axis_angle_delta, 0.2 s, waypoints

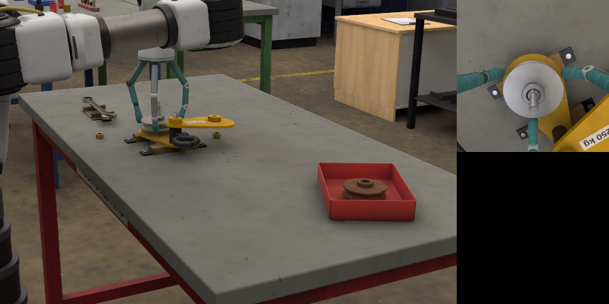R 413 228 43, 0 0 -100, 65 -76 0, 88, tips 0 -51 199, 44 26 199, -43 25 199. Base. Camera 35 -1388 516, 31 90 -31, 95 -32 1

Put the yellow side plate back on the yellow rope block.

position: 0.0 0.0 0.0; gripper: 9.2; thumb: 0.0 -0.1 0.1; index: 0.3 0.1 0.0; middle: -0.2 0.1 0.0
